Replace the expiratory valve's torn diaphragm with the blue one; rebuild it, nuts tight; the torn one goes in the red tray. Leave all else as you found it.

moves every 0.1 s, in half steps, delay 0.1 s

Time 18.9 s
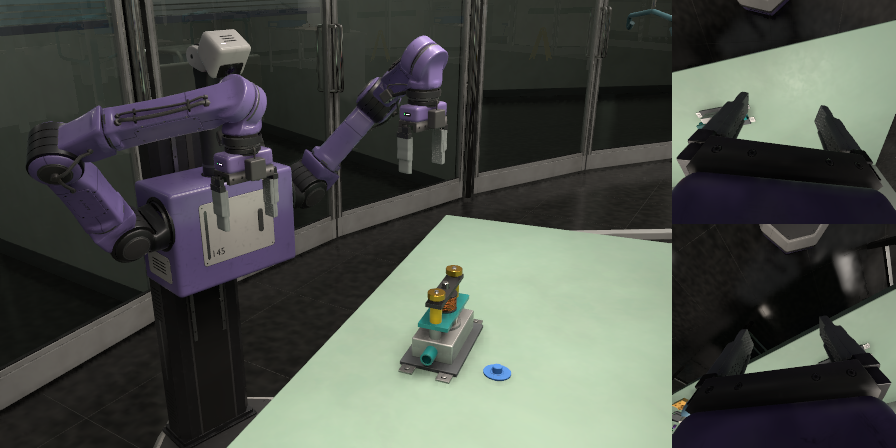C520 R461600524500600500575500566094e380565523 L547590575500600500575500567094e530567650

hold
R500496500 L500496500
R500486500e500486500 L500486500e500486500
R500470500e500470500 L500470500e500470500
R500452500e500452500 L500450500e500452500
R499436501e500440503 L499434501e496440498
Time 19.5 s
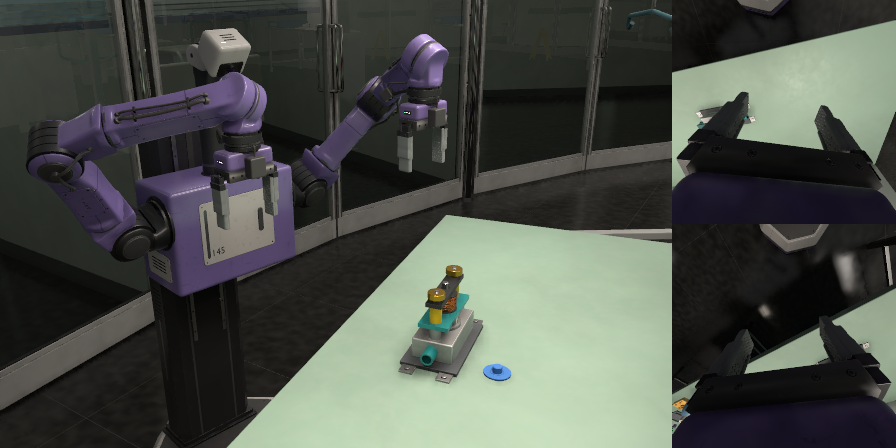C520 R461598524500600500575500566094e380564523 L547588575500600500575500567094e529565650

R499428501e501436504 L499428501e493434496
R500430500e501436504 L500430500e494434497
R500434500e501438501 L500434500e497436497
R500438500e500438500 L500438500e500438500
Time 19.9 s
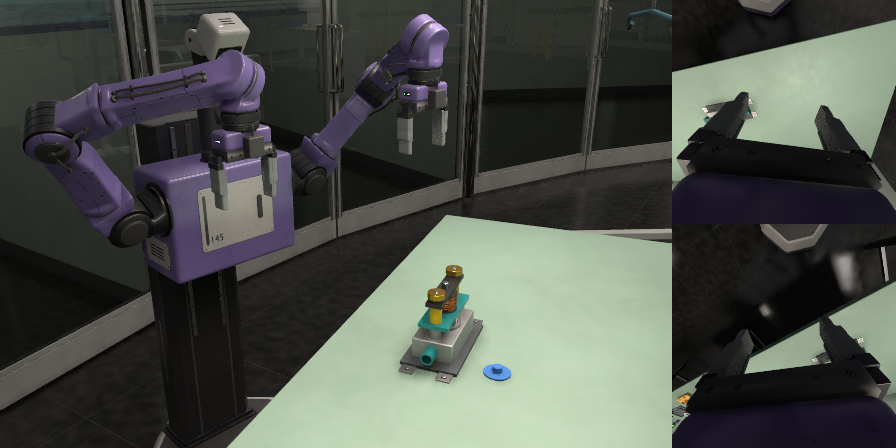C520 R461588524500600500575500566094e380555523 L547579575500600500575500567094e529556650

R500440500e500438500 L500440500e501440501
R500438500e500438500 L500440500e500440500
R500440500e500440500 L500442500e501440501
R500440500e500440500 L500440500e500440500
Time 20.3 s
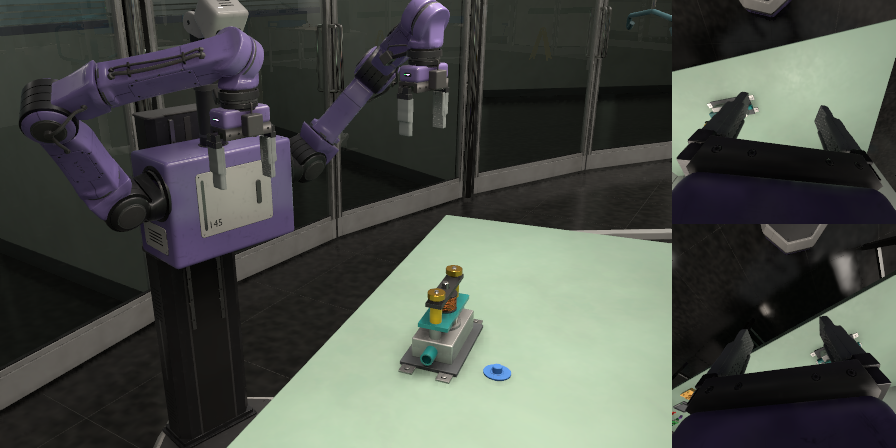C520 R461579524500600500575500566094e380546524 L547569575500600500575500567094e529547650

R500440500e500440500 L500440500e500440500
R500442500e499442499 L500442500e501442501
R500450500e497444494 L500450500e507446504
R500466500e497458494 L500466500e507460504
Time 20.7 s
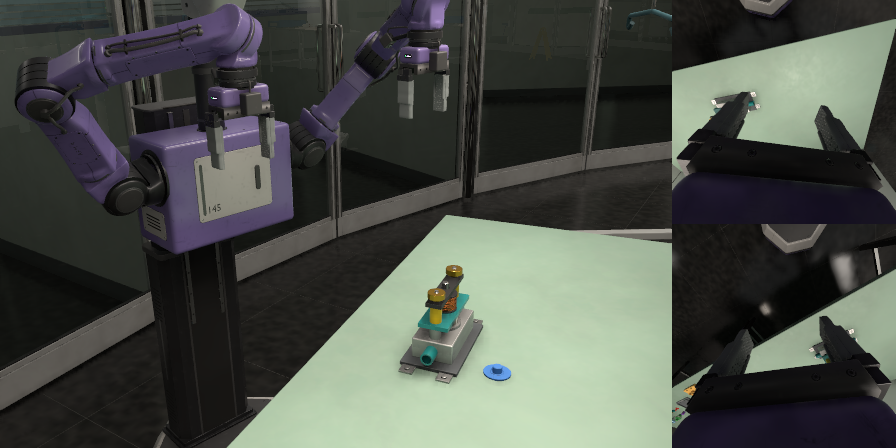C520 R461570524500600500575500566094e380537524 L547561575500600500575500567094e529538650

hold
hold
hold
hold
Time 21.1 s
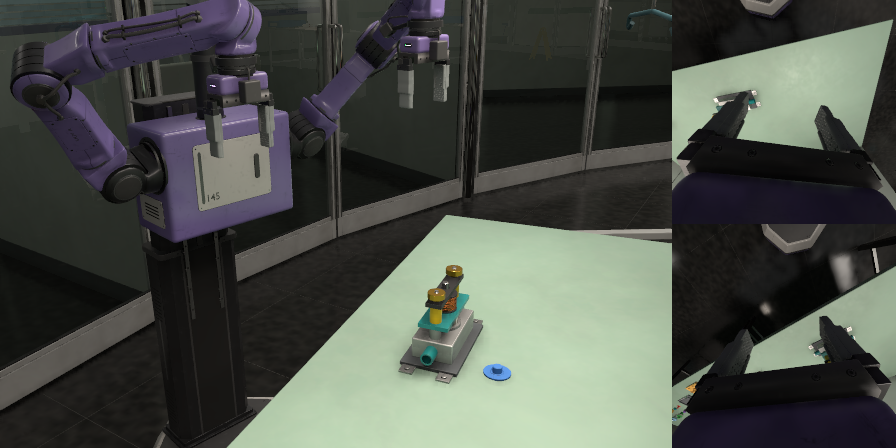C520 R461566524500600500575500566094e380532523 L547557575500600500575500567094e530533650

hold
B500500496
B500500485
B500500468
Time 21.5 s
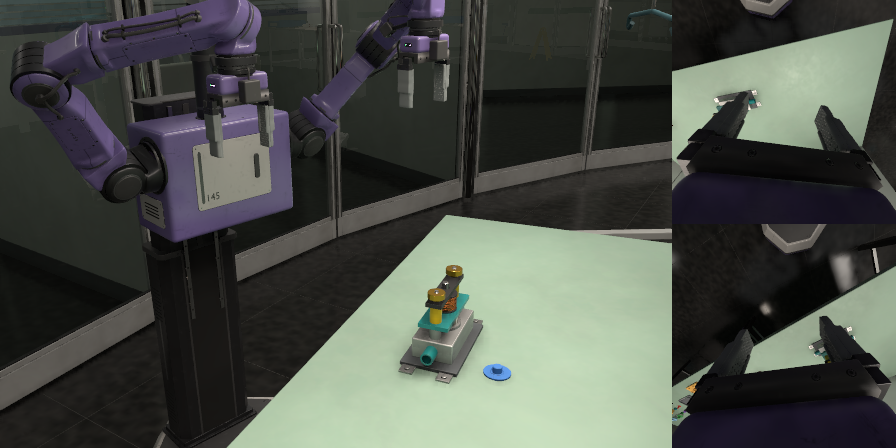C520 R461566524500600500575500566094e380532523 L547556574500600500575500566094e530533650

R496500498 L497498497 B500500452
B500500439
L495498494 B500500430
B500500424
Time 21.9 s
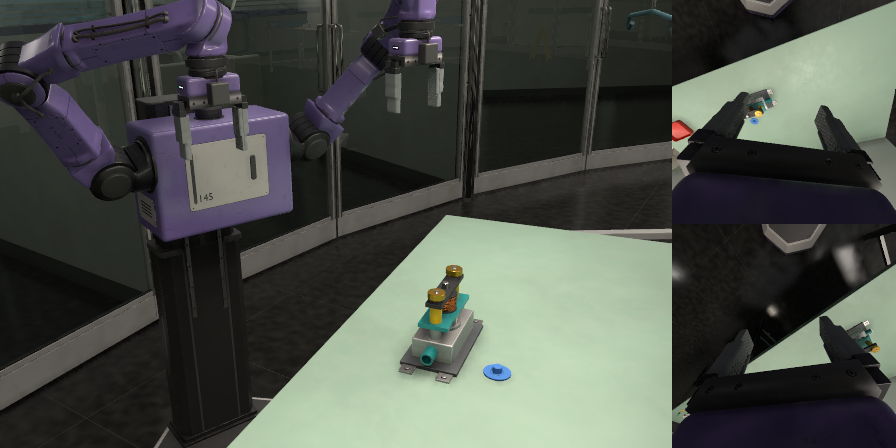C520 R447566520500600500583500555094e368532529 L539556557500600500583500555094e532533638

B500500422
R499498501 B500500423
B500500428
B500500437
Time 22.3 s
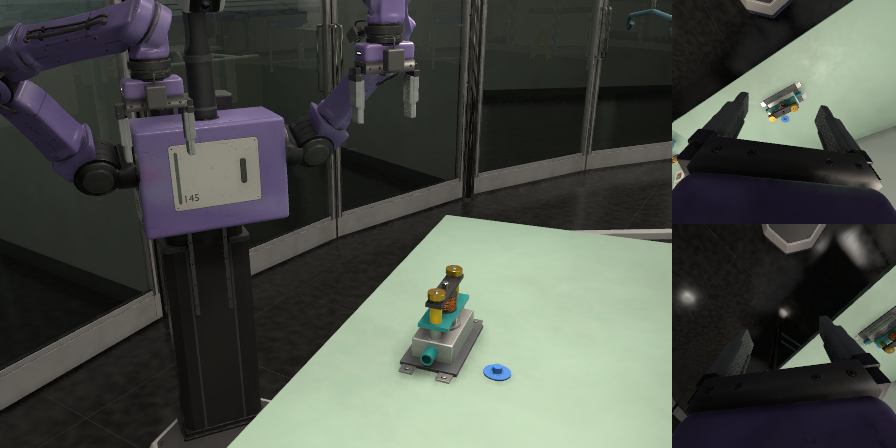C520 R424566517500600500593500536094e349532542 L522556534500600500593500536094e532533614

B500500450
R503500500 L503500503 B500500465
B500500482
R506500500 L506500503 B501500497
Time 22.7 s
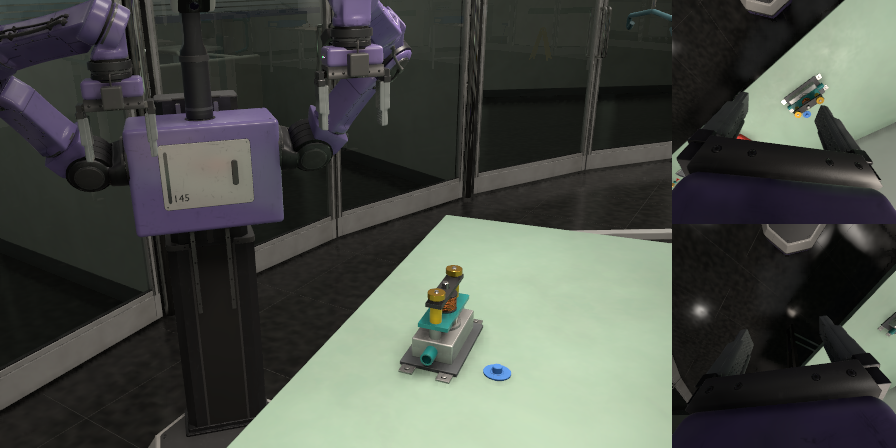C520 R410566518500600500597500524094e338532554 L509556522500600500597500524094e530533598

L506500503 B505500511
B511500524
R504500499 B517501537
L506502497 B522501547
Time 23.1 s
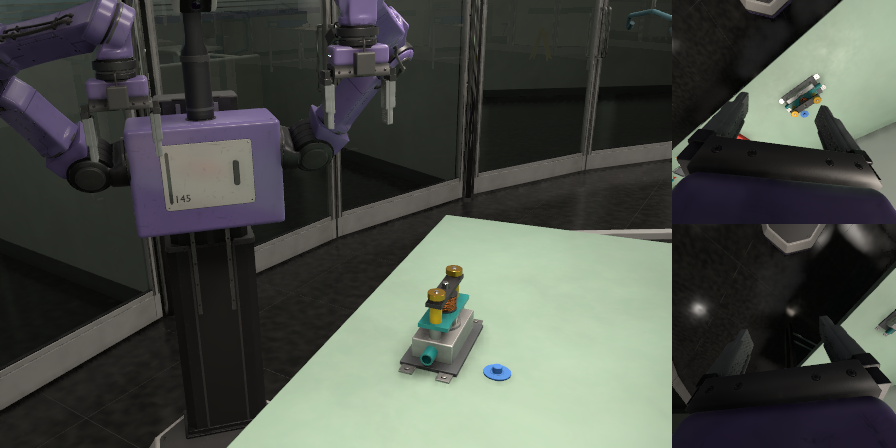C520 R415566515500600500596500527094e340532551 L514556523500600500596500527094e531533598

B527501556
R504500499 B532502564
B535502574
R504500499 B538503580
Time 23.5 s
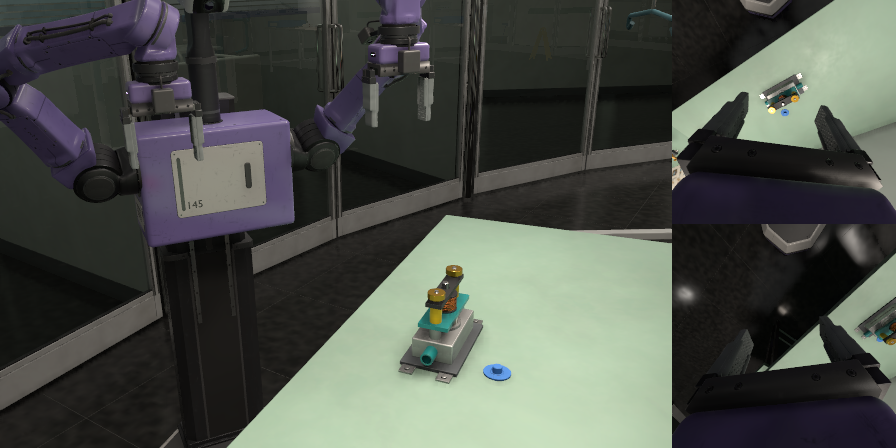C520 R436566504500600500591500542094e355532530 L533556529500600500590500543094e537533605

L504502502 B539503582
B541503585
B541503585
B541503585
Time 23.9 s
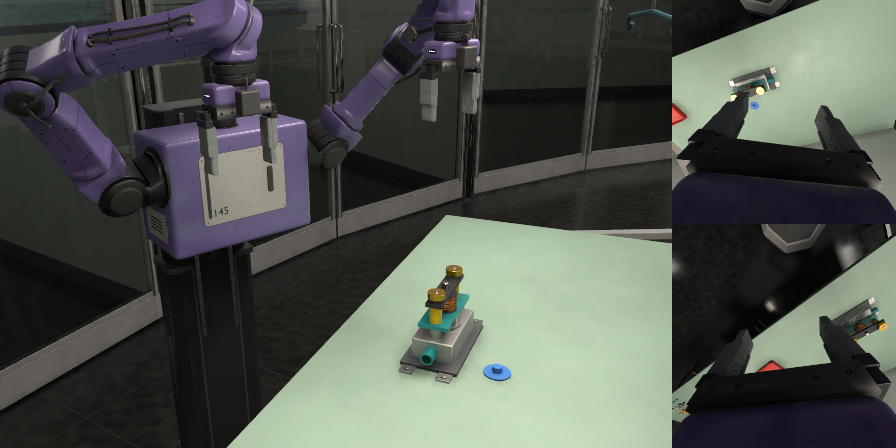C520 R469566495500600500579500562094e383531502 L557556541500600500578500562094e543533617

B540503583
B538503578
B534503572
B530502564
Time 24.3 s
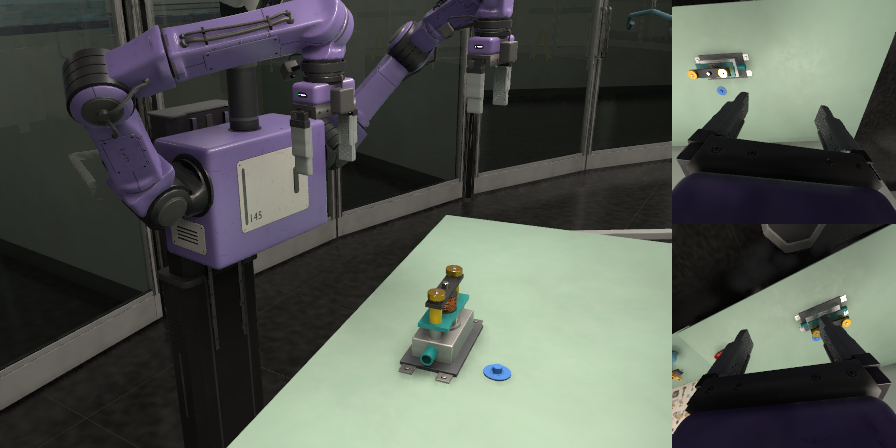C520 R502566494500600500562500578094e418531481 L578557559500600500562500578094e547533629

L496498501 B526502554
B522501544
R496500498 B517501534
R496500498 L497498497 B511501521
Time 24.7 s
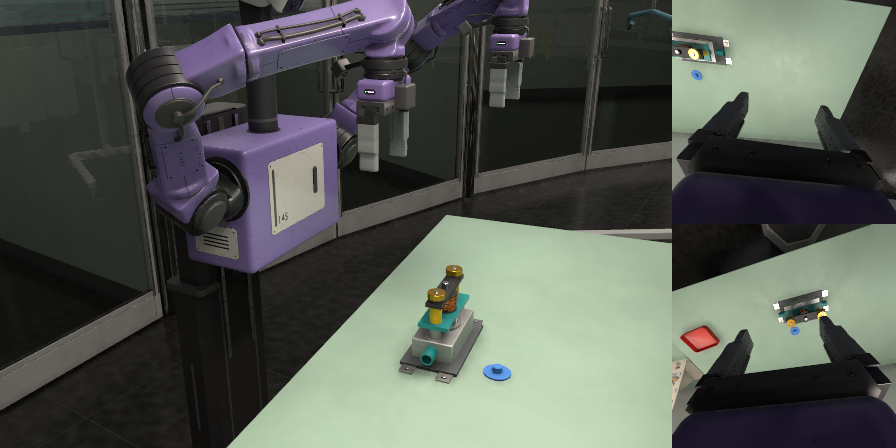C520 R523566498500600500550500586094e444531472 L589556573500600500550500587094e548533639

B505501511
R493498498 L494498497
hold
hold
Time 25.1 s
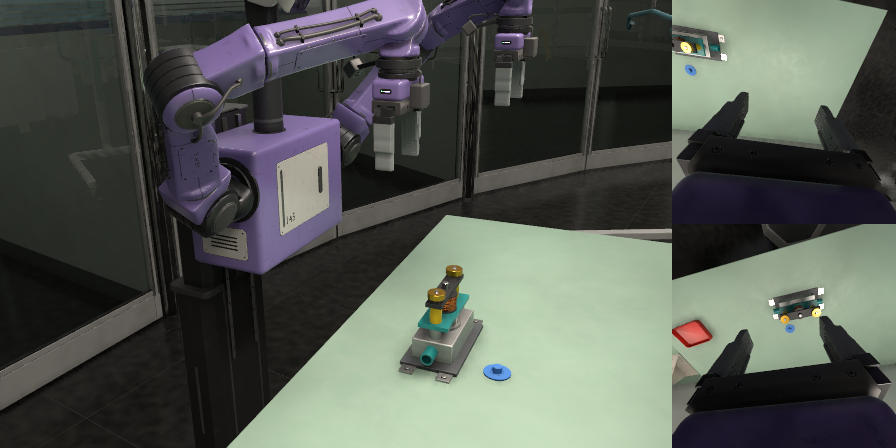C520 R527566499500600500548500588094e451532470 L590556575500600500548500588094e548533641

hold
hold
B500500500
R503502497499500499500
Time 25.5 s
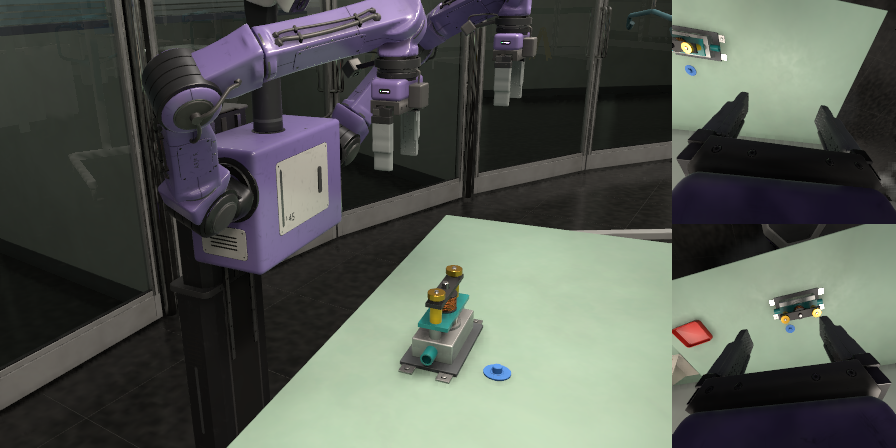C520 R527566499500600500548500588094e450532470 L590557575500600500548500588094e548533641

R507504493497500494500
R517510486495498491500
R529516478492496486500
R539520472488496481500
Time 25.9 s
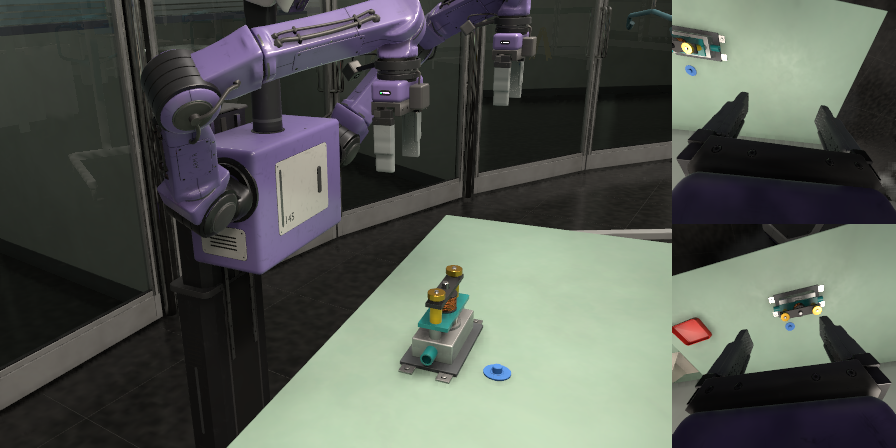C520 R528567498503600499548500588094e450532470 L590556575500600500548500588094e548533641

R549524465485494475500
R558526459483492470500e495512486
R569526457481490463500e495514483
R579524456480488458500e494516481
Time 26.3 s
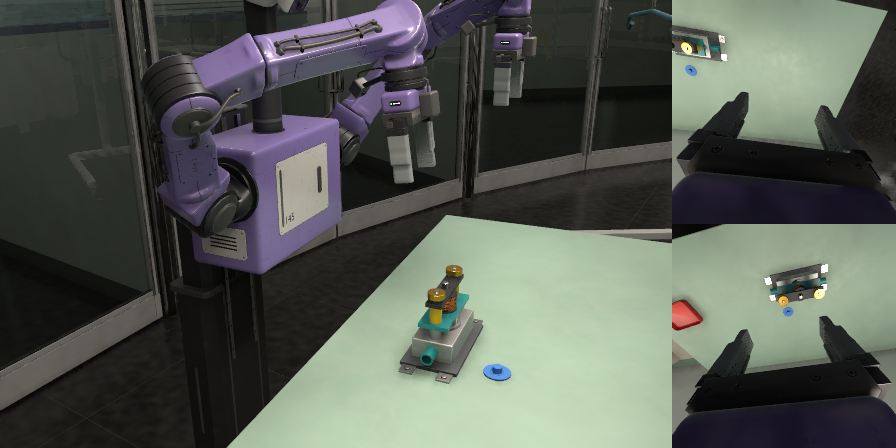C520 R535571492515599491545501589094e451534468 L590556575500600500548500588094e548533641

R586522457480486453500e494522479
R593518462480482447500e492524474
R597514472482478443500e491528473
R600508483484472439500e490530471
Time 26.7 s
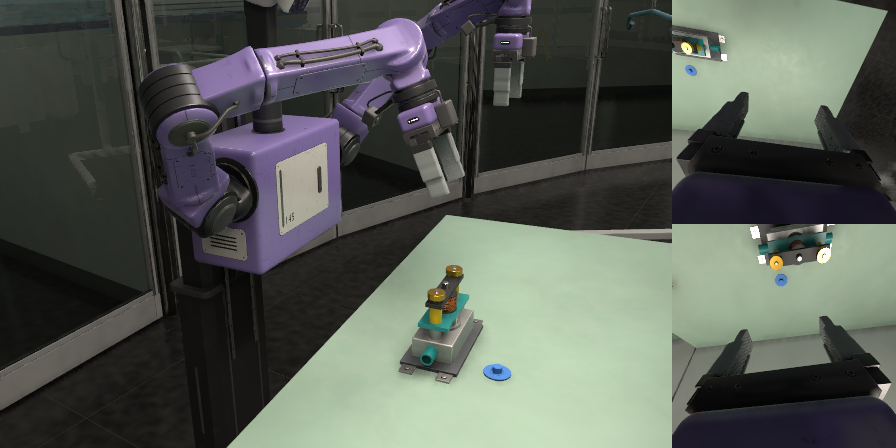C520 R548574486538591484538501592094e450536465 L590556575500600500548500588094e548533641

R599502500486468436500e491532470
R594494519489462433500e490536469
R586486539492456430500e488536470
R575476559497450429500e487538468
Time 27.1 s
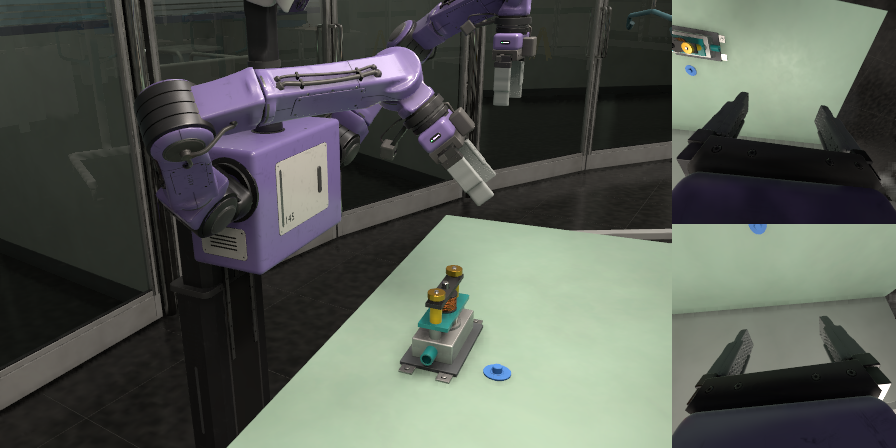C520 R562574485567573486523498597094e449540461 L590556575500600500548500588094e548533641

R564460577499446426500e488536473
R555438591505444424500e492532477
R546412602510442422500e499522484
R536392611511436424500e509512492
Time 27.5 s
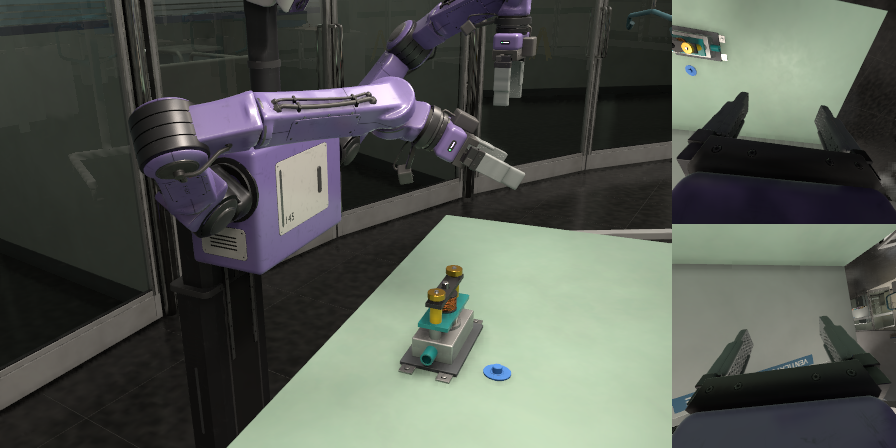C520 R573568496590543506496495600094e447545457 L590556575500600500548500588094e548533641

R520384618509430431500e516504499
R499394627505422441500e521498505
R475420634500416456500e525496506
R452456633491412473500e527494508
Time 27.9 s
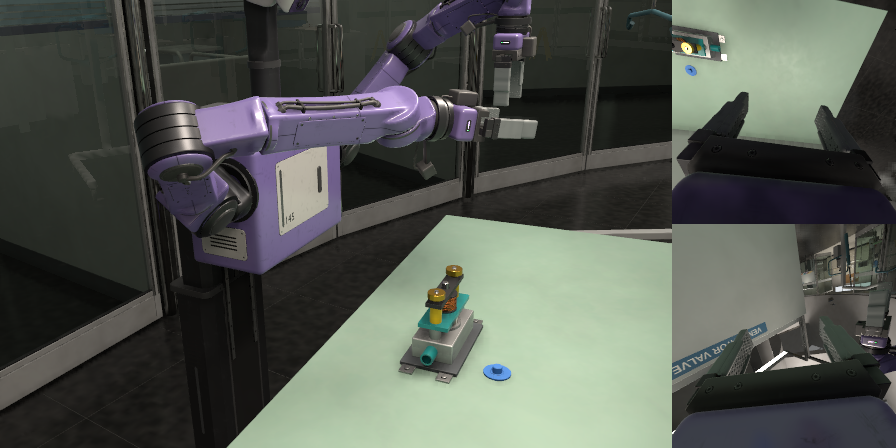C520 R576552513592510539461499592094e449546457 L590556575500600500548500588094e548533641

R432500624480410491500e528496507
R420544605469412510500e529496508
R413582579457418524500e528494509
R412612547447428537500e527494511
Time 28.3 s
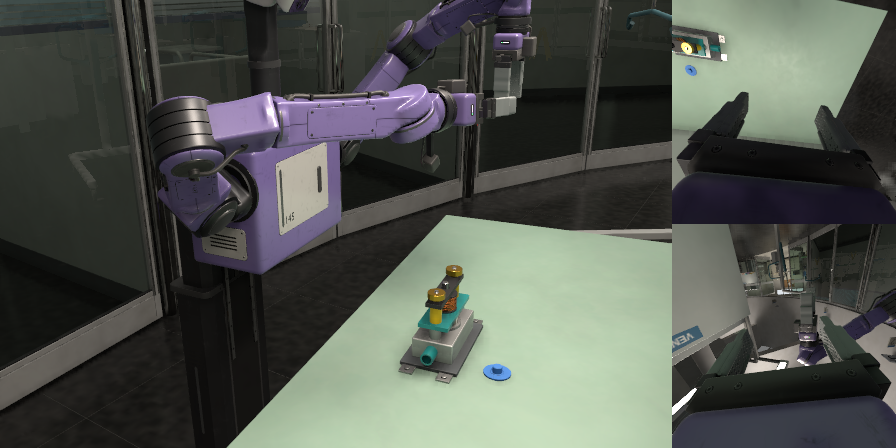C520 R567551531567510574425509566094e453545458 L590556575500600500548500588094e548533641

R415632511435440545500e527494511
R423642476428454551500e527494511
R431642444421466553500e525492512
R443636416418480553500e525492512
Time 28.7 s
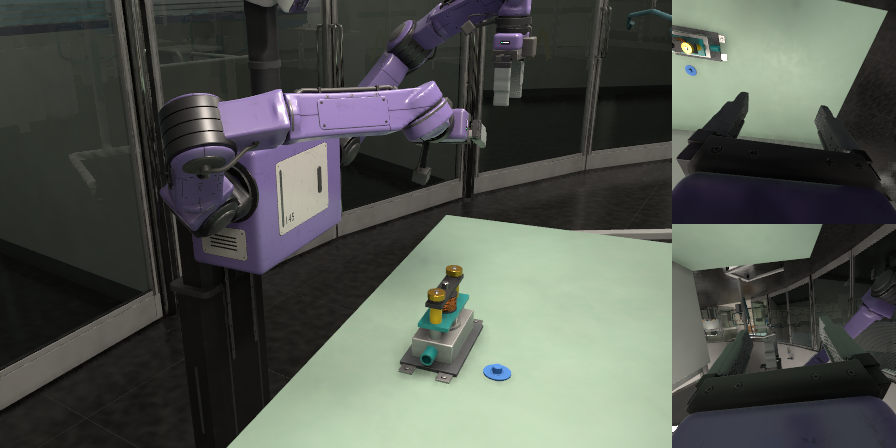C520 R555569534536545582407507537094e456544459 L590556575500600500548500588094e548533641

R452624394415490550500e522494512
R463608379415500544500e522494512
R470588369418506538500e521494511
R476568366421510533500e518494510
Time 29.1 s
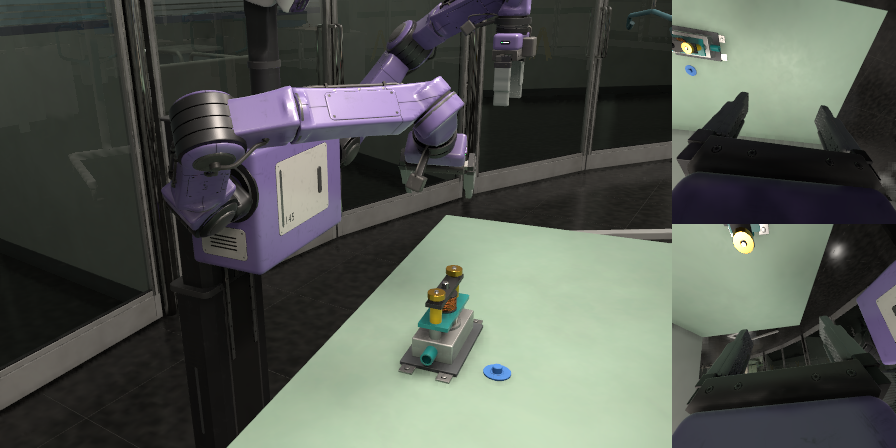C520 R548587520515581557405497530094e460544460 L590556575500600500548500588094e548533641

R481550372427514527500e517494509
R487534381433516522500e515496510
R491522394441516517500e514496509
R493512408451514513500e513496507
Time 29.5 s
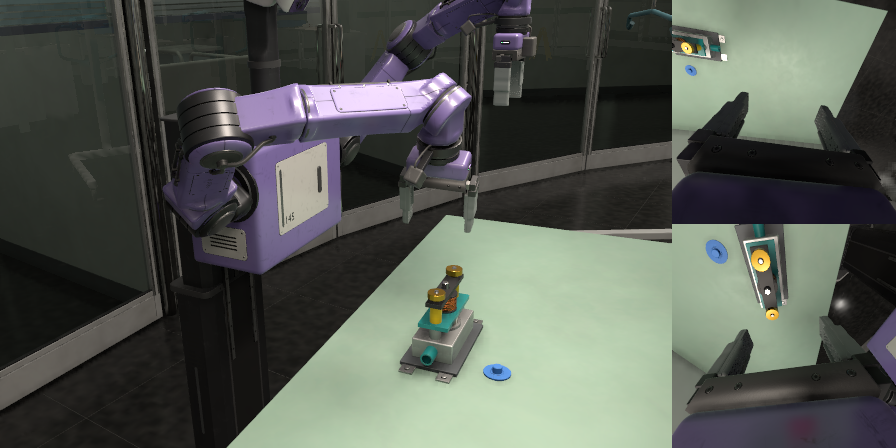C520 R544595501505597524408495538094e462543461 L590556575500600500548500588094e548533641

R495506425460512510500e508496506
R498502442470510506500e507498504
R498500463479506504500e506498503
hold
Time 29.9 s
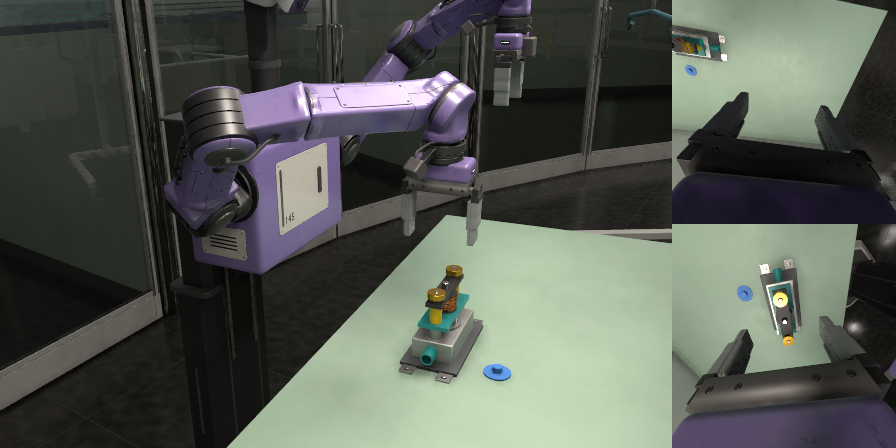C520 R544596489500600503410499544094e464543462 L590556575500600500548500588094e548533641

hold
R500500497
hold
hold
R500514500
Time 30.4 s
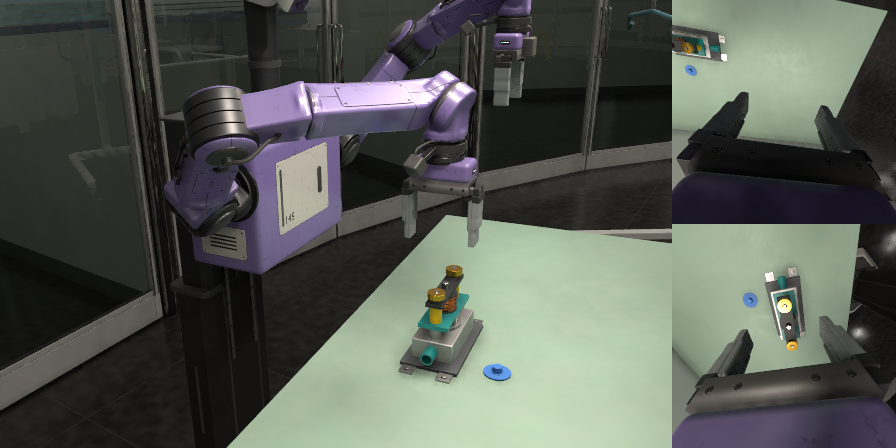C520 R544596488500600500411500545094e464543462 L590556575500600500548500588094e548533641

R500530500
R500542500
R500544500
R500534500
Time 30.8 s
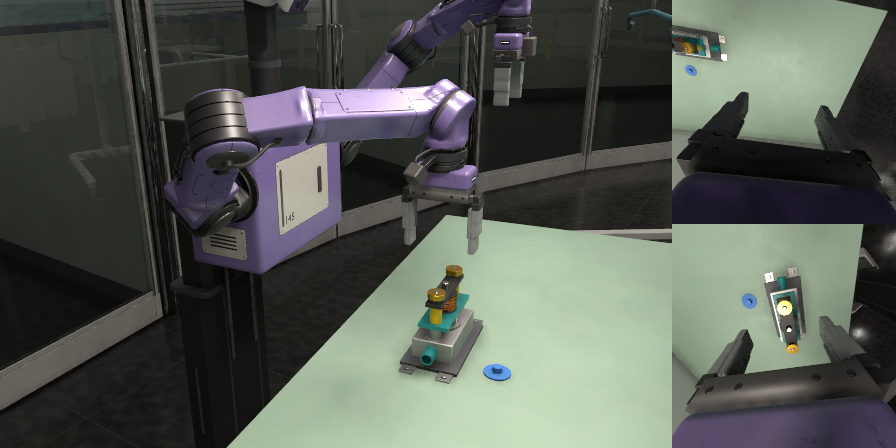C520 R544600488500600500410500545094e464544462 L590556575500600500548500588094e548533641

hold
R500510500
hold
hold
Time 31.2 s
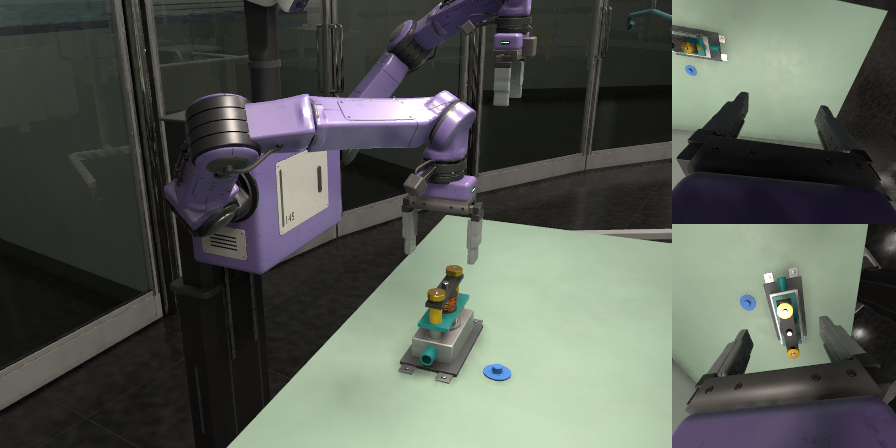C520 R544604488500600500411500545094e465545461 L590556575500600500548500588094e548533641

hold
R494506497500514500500
R490518493500530500462
R487544493500542500500
R492572494500548500500e499514490
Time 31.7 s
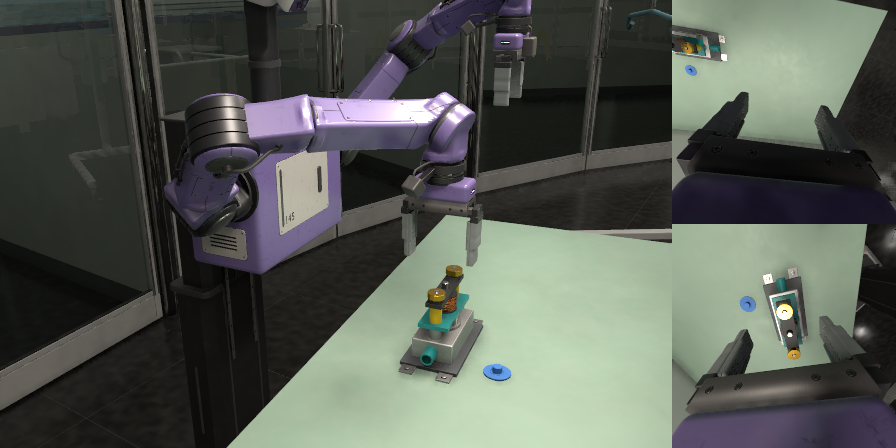C520 R543605488500600500413500549094e464545461 L590556575500600500548500588094e548533641

R494586497500550500500
R499586499500548500500
R500568500500536500500
R499550501
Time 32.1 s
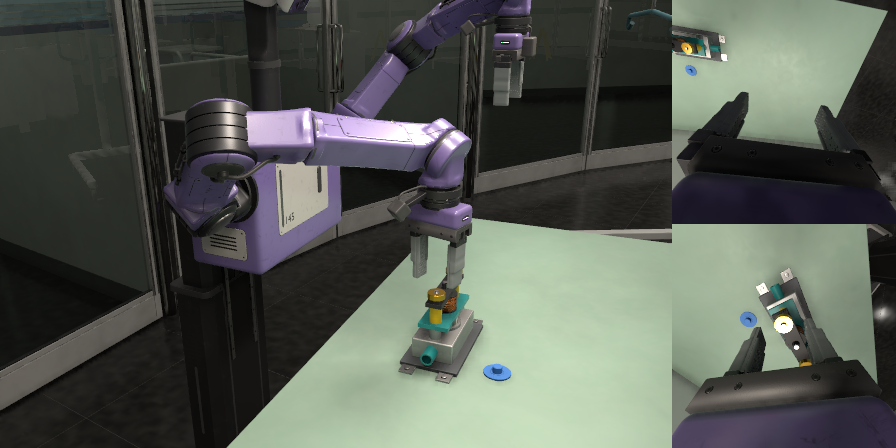C520 R542615487500600500427500569056e464547460 L590556575500600500548500588094e548533641

R499530501
hold
hold
hold
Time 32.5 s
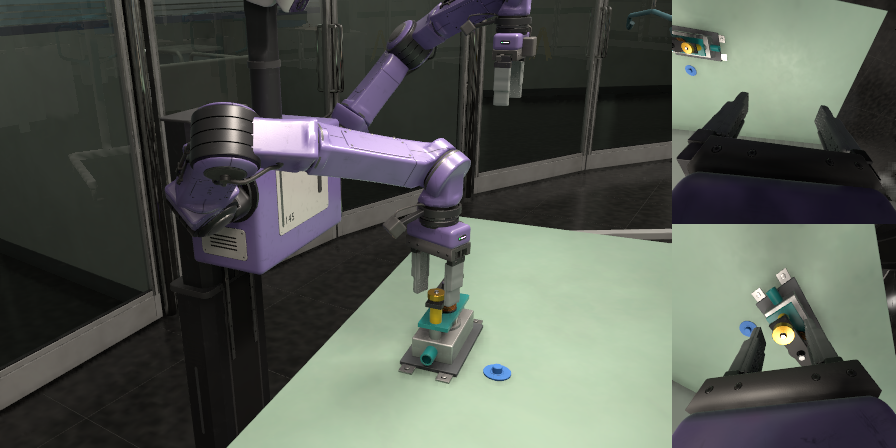C520 R542622487500600500434500575056e466548460 L590556575500600500548500588094e548533641

hold
R500500500
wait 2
R500500500500500500465
hold
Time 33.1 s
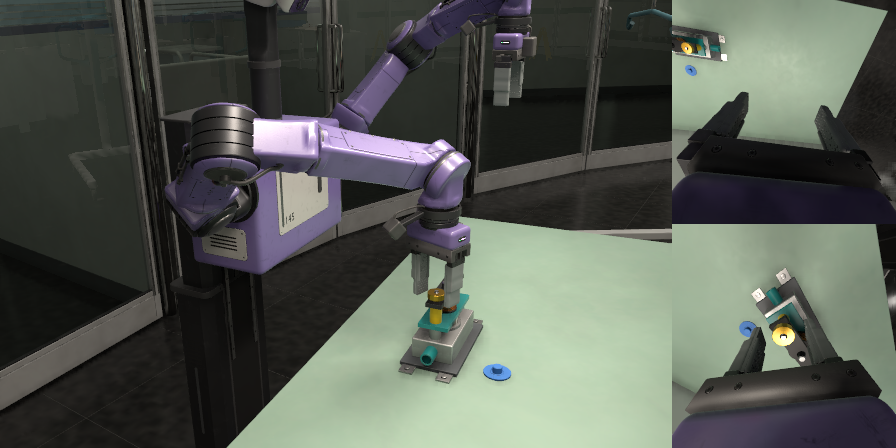C520 R542622487500600500434500575056e466548460 L590556575500600500548500588094e548533641

hold
hold
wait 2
R499500501500476500500
R499500501500432500500e499528482
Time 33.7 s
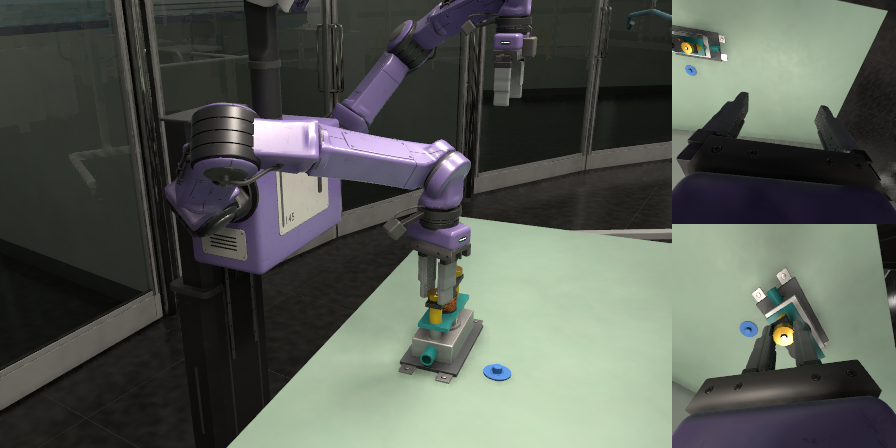C520 R542622487500600500434500575027e466548460 L590556575500600500548500588094e548533641

R499500501500386500500
R499500501500356500500
R499498501501344499500e501552472
R499498501500340500500
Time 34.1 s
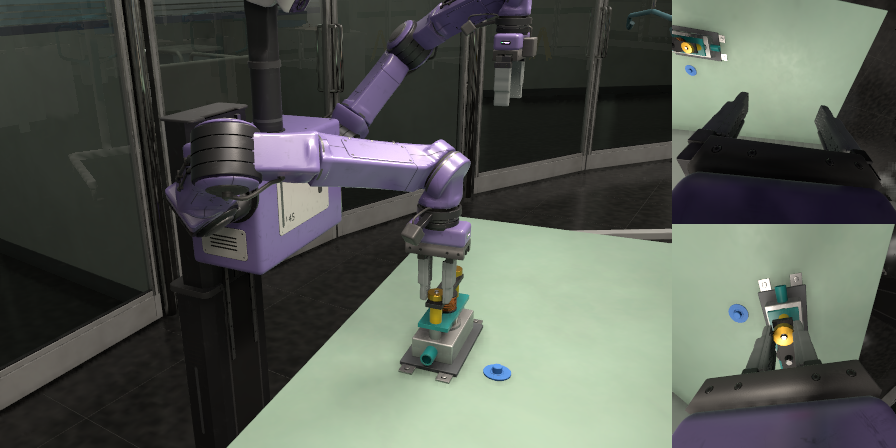C520 R542622487500600499405500532027e466552457 L590556575500600500548500588094e548533641

R499498501500338500500e504554475
R499498501500338500500
R499498501500338500500
R499498501500338500500e506550483
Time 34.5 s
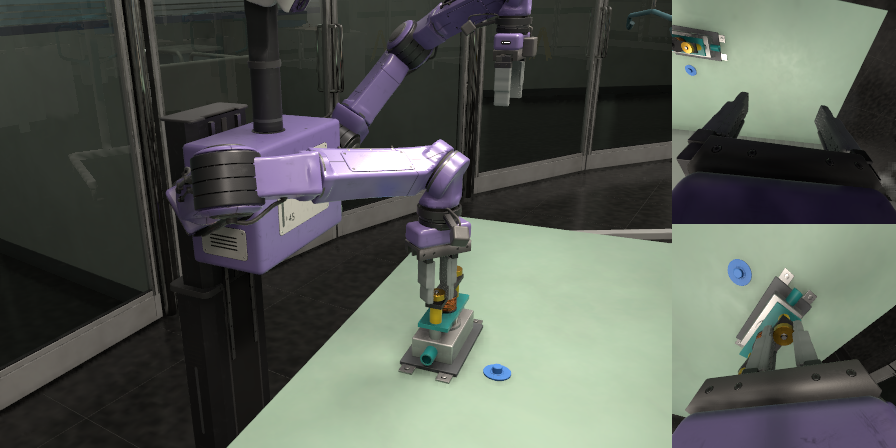C520 R542622487500600500412500453027e466559453 L590556575500600500548500588094e548533641

R499498501500336500500
R499498501500336500500
R499498501500336500500e506546489
R499498501500338500500
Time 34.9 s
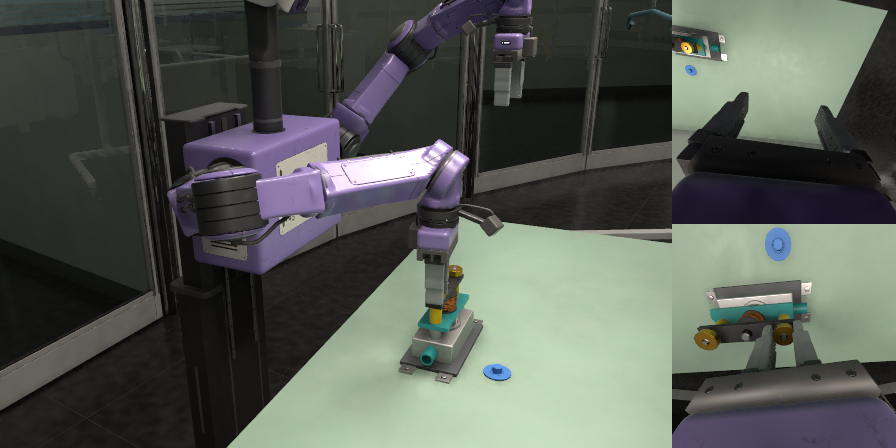C520 R542622487500600500475500403027e467566451 L590556575500600500548500588094e548533641

R499498501500338500500
R497498500500338500500e507546493
R497498500500362500500
R497498500500406500500
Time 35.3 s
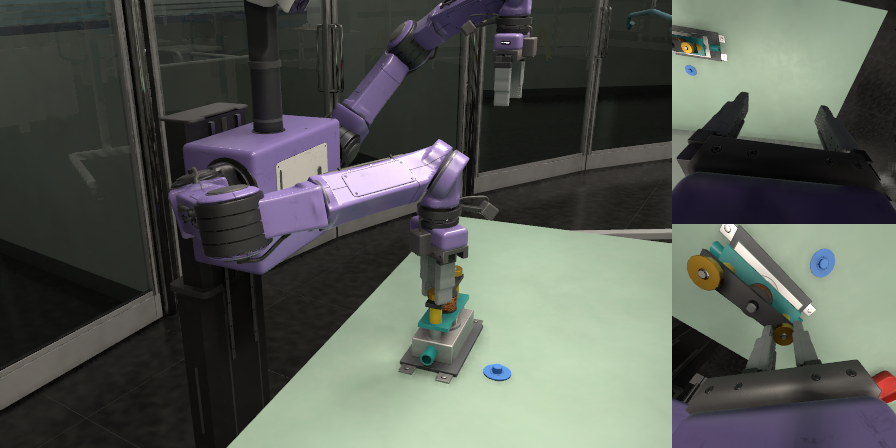C520 R542622487500600500554500416027e467572449 L590556575500600500548500588094e548533641

hold
hold
hold
hold
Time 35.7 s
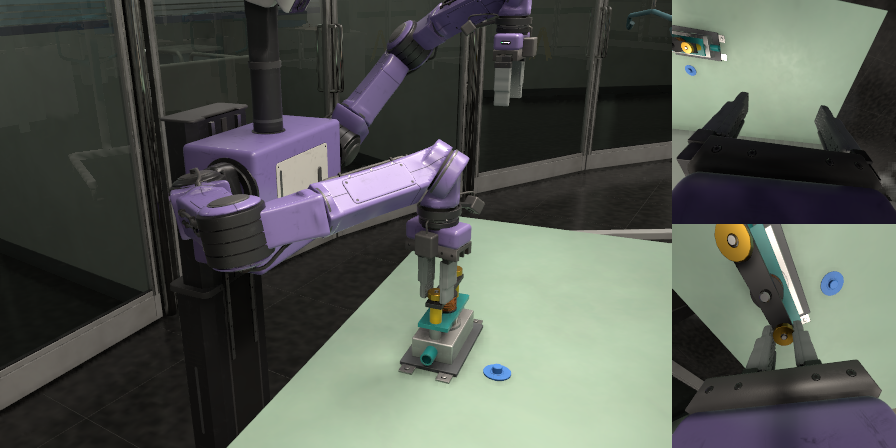C520 R542622487500600500577500436027e468576449 L590556575500600500548500588094e548533641

hold
R497498500500548500510
R497498500500594500500e497478503
R499500501500636500500
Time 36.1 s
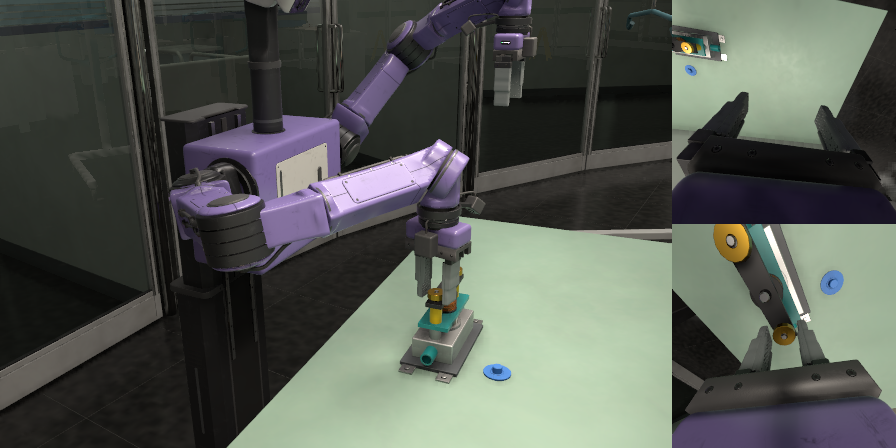C520 R542622487500600500572500431037e468576449 L590556575500600500548500588094e548533641

R500500500500654500500
R501500501500662500500
R500500500500664500500e495456510
R500500500500664500500
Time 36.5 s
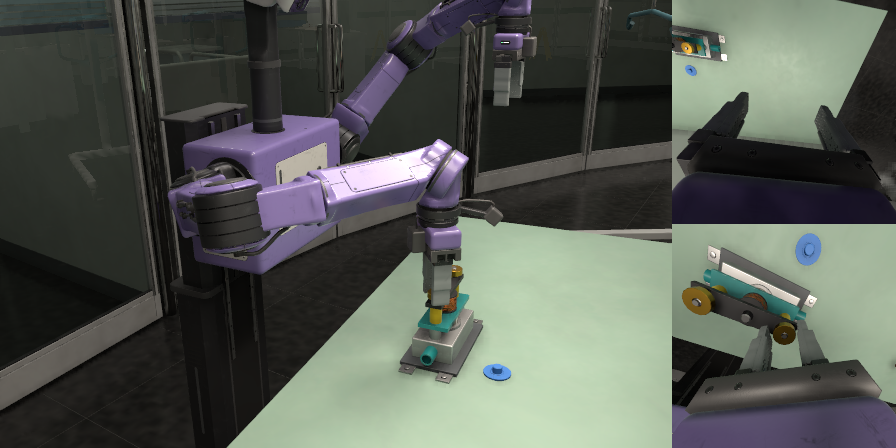C520 R542622487500600500504500400037e467570450 L590556575500600500548500588094e548533641

R499500499500664500500
R500500500500664500500e498456516
R500500500500664500500
R500498500500664500500
